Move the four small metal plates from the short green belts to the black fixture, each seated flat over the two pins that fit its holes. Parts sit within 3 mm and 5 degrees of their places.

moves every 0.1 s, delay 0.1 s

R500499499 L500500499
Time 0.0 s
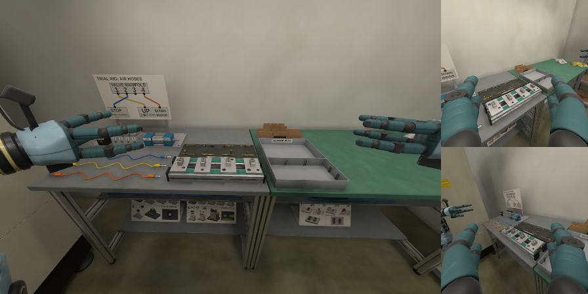C530 R579531324422507562562518576112t519434631i519566631m481566631r481434631e613593252 L443531322558509581581503442112t519566631i519434631m481434631r481566631e395599262

R500498499 L500498499
R500493499e500494500 L500493499e500494500
R499487499e500488500 L499487499e500488500
R499480498e500481500 L499480498e500481500
R499474498e501475501 L499474498e499475501
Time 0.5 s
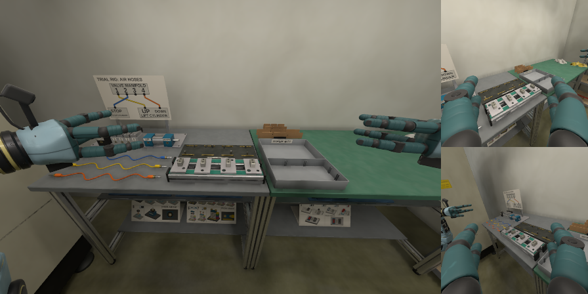C530 R579531324422507562562518576112t519434631i519566631m481566631r481434631e613593252 L443531322558509581581503442112t519566631i519434631m481434631r481566631e395599262

R500469498e501471502 L500469498e497470502
R500469499e501470502 L500469499e498469502
R500471499e500472501 L500471499e499472501
R500473499e500474500 L499473499e500474500
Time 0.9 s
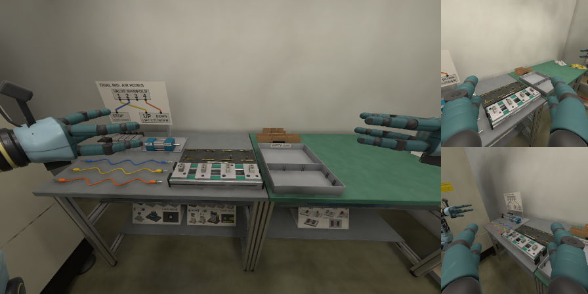C530 R579530324422507562562518576112t519434631i519566631m481566631r481434631e613592253 L443530322558509581581503442112t519566631i519434631m481434631r481566631e394598263

R500473499e500474500 L499474499e500475500
R499473499e500474500 L500473499e500474500
R499473499e500474500 L500473499e500474500
R499473498e500474500 L500473499e500474500
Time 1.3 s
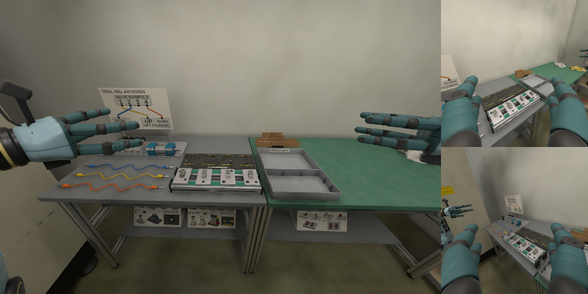C530 R579530324422507562562518576112t519434631i519566631m481566631r481434631e614591253 L443530322558509581581503442112t519566631i519434631m481434631r481566631e394597263

R500475498e499475500 L499475498e501476499
R500474498e500474500 L499474498e500475500
R500474499e500475500 L500474498e500475500
R500474499e500474500 L500474499e500475500
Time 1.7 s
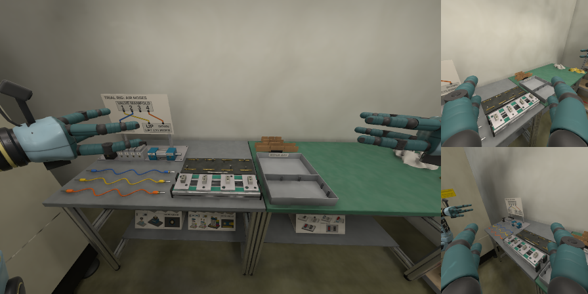C530 R579530324422507562562518576112t519434631i519566631m481566631r481434631e613592253 L443530322558509581581503442112t519566631i519434631m481434631r481566631e394597263

R499474499e500474500 L500474499e500475500
R499475499e499475500 L499475499e501476499
R499476498e499476500 L499476499e502477499
R500479498e498479499 L500479499e504480497
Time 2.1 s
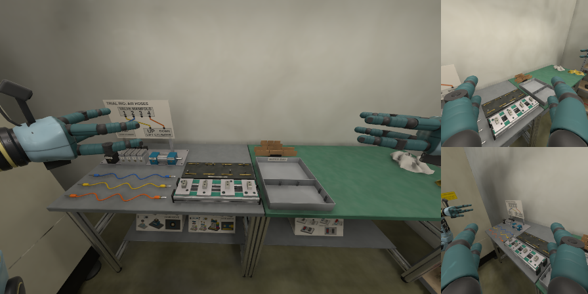C530 R579530324422507562562518576112t519434631i519566631m481566631r481434631e614592252 L443530322558509581581503442112t519566631i519434631m481434631r481566631e394597262

R500485499e498484499 L500485498e503485497
R500491499 L500492498
hold
hold
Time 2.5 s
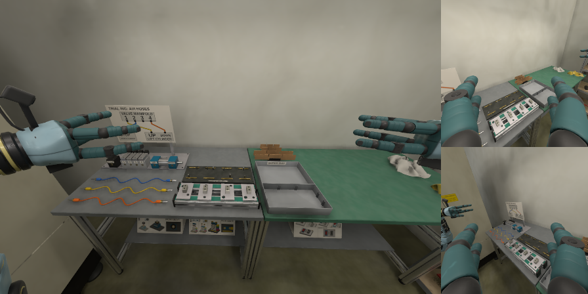C530 R579532324422507562562518576112t519434631i519566631m481566631r481434631e613593252 L443532322558509581581503442112t519566631i519434631m481434631r481566631e395599262

hold
hold
hold
B502498500
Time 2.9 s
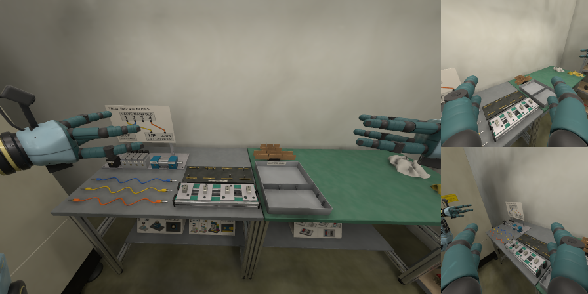C530 R579531324422507562562518576112t519434631i519566631m481566631r481434631e613593252 L443531322558509581581503442112t519566631i519434631m481434631r481566631e395599262

B508494500
B517487500
B526480500
B533474499
